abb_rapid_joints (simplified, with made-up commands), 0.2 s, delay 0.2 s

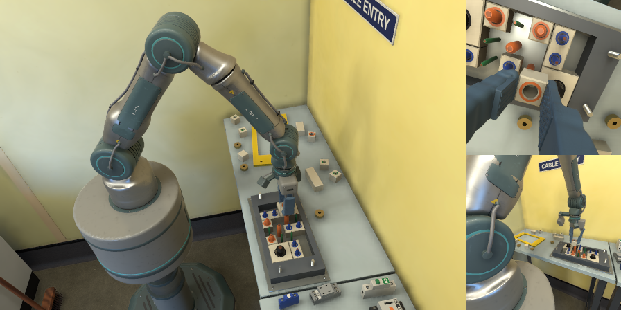R joints 34 31 116 2 33 -17, 433 -266 98, 1 2 -100, 32 95 2, 29. Torso joints 234. Base. Camera 40 -889 973, 27 69 -67, 89 -45 -11
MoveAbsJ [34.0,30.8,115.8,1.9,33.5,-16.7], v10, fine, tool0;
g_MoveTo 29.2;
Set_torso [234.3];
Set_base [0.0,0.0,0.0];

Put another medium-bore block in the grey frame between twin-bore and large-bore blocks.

MoveAbsJ [34.6,31.2,115.7,1.3,33.2,-16.9], v20, fine, tool0;
g_MoveTo 1.2;
Set_base [0.2,0.0,0.0];
